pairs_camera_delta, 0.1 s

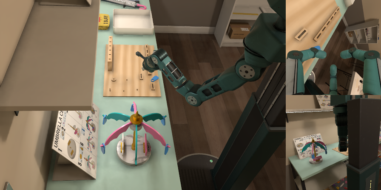R 75 -181 1609, 24 -8 97, 88 -40 -25, 40, tips 0 -28 137, 25 14 137, -25 14 137. Base. Camera 1183, 7 -69 -72

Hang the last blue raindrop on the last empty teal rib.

position x=+1 y=+3 z=+8 rotation rx=+7.0 ry=-0.9 rz=-22.0 grip=-1 thumb thumb_x=+0 thumb_y=+0 thumb_z=+0 index index_x=+0 index_y=+0 index_z=+0 middle middle_x=+0 middle_y=+0 middle_z=+0 | base forward=+0 left=+0 turn_left=+0.0
